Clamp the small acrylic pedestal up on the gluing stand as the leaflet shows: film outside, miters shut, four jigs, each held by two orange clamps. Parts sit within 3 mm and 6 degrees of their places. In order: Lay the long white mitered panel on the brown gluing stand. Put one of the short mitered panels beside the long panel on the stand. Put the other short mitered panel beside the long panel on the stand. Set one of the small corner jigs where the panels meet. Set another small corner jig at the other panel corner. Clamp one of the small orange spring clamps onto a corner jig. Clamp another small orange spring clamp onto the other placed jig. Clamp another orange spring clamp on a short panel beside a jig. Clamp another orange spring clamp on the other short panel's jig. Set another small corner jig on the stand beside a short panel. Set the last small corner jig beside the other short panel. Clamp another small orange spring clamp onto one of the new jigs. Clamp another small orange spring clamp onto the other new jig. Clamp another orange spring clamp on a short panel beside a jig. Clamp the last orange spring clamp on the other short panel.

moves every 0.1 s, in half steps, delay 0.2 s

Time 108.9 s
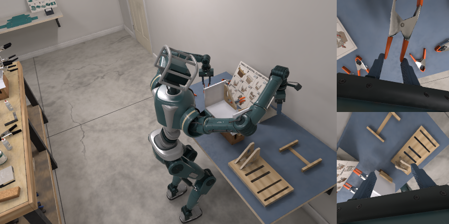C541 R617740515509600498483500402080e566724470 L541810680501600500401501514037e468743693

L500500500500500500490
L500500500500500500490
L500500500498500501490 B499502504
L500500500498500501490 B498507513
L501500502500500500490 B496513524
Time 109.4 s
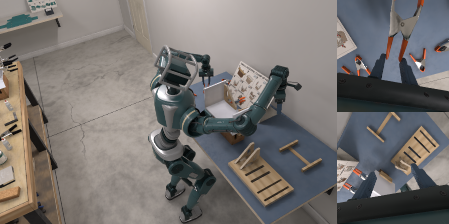C541 R618741515510600498483500401080e566724470 L541810680500600500401500513032e467743693

L499500503500500500490 B493519535
L498500501500500500490 B491524544
L498500501500500500490 B489528553
L498500501500500500490 B488531560
L498500501500500500490 B487534565
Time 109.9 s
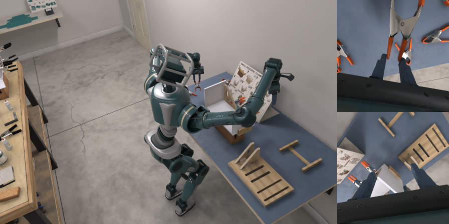C541 R614741542510600500497500400080e569724490 L516810695500600500400500499027e442743698

L498500501500500500490 B487535567
L500500500500500500490 B486536569
L500500500500500500490 B486535568
L501498497500500500490 B486535567
L500498500500500500490 B487532563
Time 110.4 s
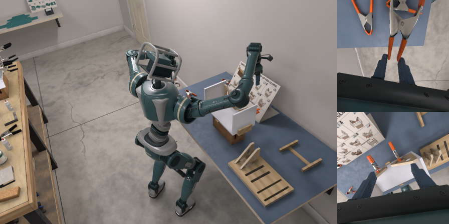C541 R599741589509600502521500402080e568724528 L466810713500600500403500475025e394743697

L500500500500500500490 B488530557
L500500500500500500490 B490526549
L501500497500500500490 B493521540
L502498499500500500490 B495515531
L504498498500500500490 B497510520
